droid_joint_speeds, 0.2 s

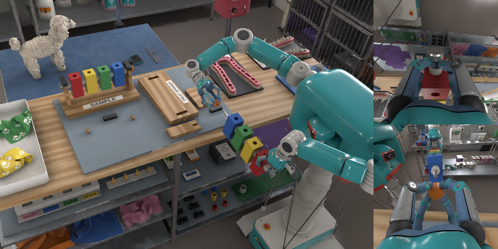R joints 78 86 -90 82 4 81 -147, 453 -329 185, -7 98 -21, 67 -11 -74, 23, tips 0 -17 123, 18 0 123, 0 19 122, -18 0 122. L joints 111 49 -92 106 -65 60 123, 425 52 133, 3 -29 -96, 65 73 -21, 36, tips 0 9 121, 10 0 122, 0 -40 123, -39 0 122. Torso joints 388. Base. Camera 1200 731 1256, -36 -63 -69, -89 45 6

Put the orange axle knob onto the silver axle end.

[-0.05, -0.02, 0.02, 0.05, 0.13, -0.01, 0.00, 0.94, 0.000, 0.000, 0.000, 0.000, 0.000, 0.000, 0.000, 0.000, 0.000, 0.000, 0.000, 0.000, 0.00, 0.00, 0.00, 0.00, 0.00, 0.00, 0.00, 0.83, 0.000, 0.000, 0.000, 0.000, 0.000, 0.000, 0.000, 0.000, 0.000, 0.000, 0.000, 0.000, 0.000, 0.000, 0.000, 0.00]
